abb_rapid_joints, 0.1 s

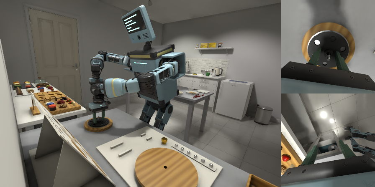R joints 129 56 -124 120 -89 69 150, 412 -281 937, 0 0 -100, -100 -1 0, 70. L joints 94 19 -93 75 78 -79 -26, 540 90 840, 0 0 -100, 100 9 0, 46. Torso joints 462. Base. Camera 845 874 1237, -62 -75 -25, -78 62 5
T_ROB_R: MoveAbsJ [129.3,56.4,-124.3,119.9,-89.2,69.4,149.6], vmax, fine, tool0;
T_ROB_R: g_MoveTo 70.0;
T_ROB_L: MoveAbsJ [94.4,18.5,-93.1,75.2,78.0,-78.8,-26.4], vmax, fine, tool0;
T_ROB_L: g_MoveTo 46.1;
Set_torso [461.6];
Set_base [0.0,0.0,0.0];

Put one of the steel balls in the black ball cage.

T_ROB_L: MoveAbsJ [94.6,18.5,-93.0,75.4,78.1,-79.1,-26.3], vmax, fine, tool0;
Set_base [0.0,0.1,0.0];
